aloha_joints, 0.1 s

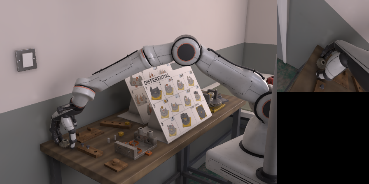R joints -45 51 67 -44 40 45, 663 539 881, 0 0 -100, 97 23 0, 66, tips 21 23 177, 34 110 178, 9 110 178, -14 57 94, -30 56 85. Torso joints 516. Base. Camera -458 970 1457, 77 -57 -29, -60 -80 -2
[-0.794, 0.889, 1.161, -0.776, 0.707, 0.783, 0.49, 0.021, 0.023, 0.177, 0.034, 0.110, 0.178, 0.009, 0.110, 0.178, -0.014, 0.057, 0.094, -0.030, 0.056, 0.085, 0.516, 0.000, 0.000, 0.000]

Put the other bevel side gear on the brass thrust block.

[-0.793, 0.886, 1.164, -0.773, 0.707, 0.780, 0.43, 0.021, 0.029, 0.177, 0.034, 0.105, 0.178, 0.009, 0.104, 0.178, -0.014, 0.057, 0.094, -0.030, 0.056, 0.084, 0.515, 0.000, 0.000, 0.000]
